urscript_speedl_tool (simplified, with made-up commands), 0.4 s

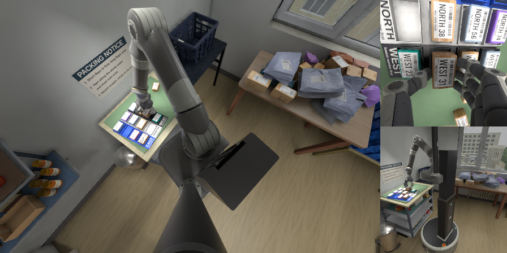R -339 892 487, -16 99 3, -88 -15 44, 46, tips 0 -36 175, 30 34 178, 0 33 178, -30 33 178. Base. Camera 984, 0 93 36, 100 0 0

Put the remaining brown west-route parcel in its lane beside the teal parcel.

speedl(in_tool([-0.004, -0.012, 0.068, 0.00, 0.00, -0.01]), a=5)
rq_move(202)
set_thumb([0.000, 0.000, 0.000])
set_index([0.000, 0.000, 0.000])
set_middle([0.000, 0.000, 0.000])
set_ring([0.000, 0.000, 0.000])
set_base([0.000, 0.000, 0.000])
